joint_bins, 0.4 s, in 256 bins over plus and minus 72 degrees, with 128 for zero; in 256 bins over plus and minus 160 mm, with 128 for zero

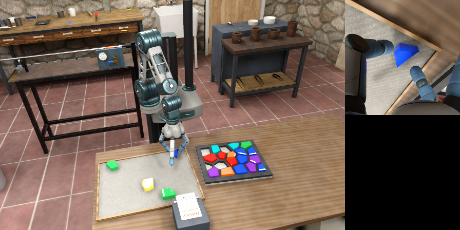R joints 43 -63 6 146 0 27 -53, 395 -33 854, 0 0 -100, 29 96 0, 45, tips 0 -32 157, 124 0 138, 0 32 157, -124 0 138. Torso joints 584. Base. Camera 1409 -202 1729, -82 14 -55, 20 98 -5

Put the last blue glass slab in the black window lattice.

137 117 139 123 128 122 130 50 128 131 128 128 128 128 128 125 128 128 128 128 128 128 128 128
